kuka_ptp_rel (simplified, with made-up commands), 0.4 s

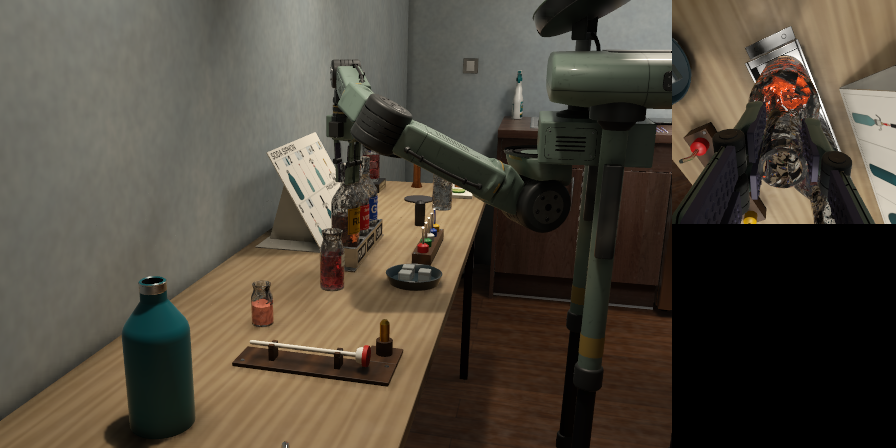R joints -30 116 77 94 -117 -100 -135, 674 -190 227, 0 0 -100, 91 -42 0, 26. Torso joints 613. Base. Camera 257 1450 558, 25 -93 -26, -97 -26 0

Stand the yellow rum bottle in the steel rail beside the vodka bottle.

PTP_REL {A1 -0.27, A2 -1.12, A3 0.98, A4 1.55, A5 1.03, A6 1.38, A7 -0.51}
GRIP(0.0)
